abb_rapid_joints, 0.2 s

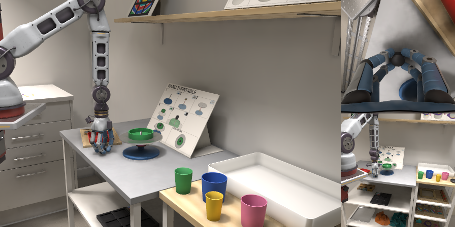R joints -19 51 131 4 -2 -43, 552 121 20, 0 0 -100, 53 85 0, 13, tips 19 -15 146, 18 15 146, -18 13 146, -18 -15 146. Torso joints 551. Base. Camera 779 -1285 523, 5 97 -24, 100 -5 1
MoveAbsJ [-18.7,50.9,131.1,3.8,-1.8,-43.4], vmax, fine, tool0;
g_MoveTo 13.4;
Set_thumb [18.8,-14.7,146.4];
Set_index [18.4,14.7,145.8];
Set_middle [-18.4,13.3,146.2];
Set_ring [-18.4,-15.1,146.3];
Set_torso [551.2];
Set_base [0.0,0.0,0.0];

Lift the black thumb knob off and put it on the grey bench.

MoveAbsJ [-18.8,49.0,131.7,5.5,-0.6,-44.9], vmax, fine, tool0;
g_MoveTo 31.1;
Set_thumb [18.8,-24.7,146.3];
Set_index [18.4,24.7,145.8];
Set_middle [-18.4,24.3,146.2];
Set_ring [-18.4,-25.1,146.3];
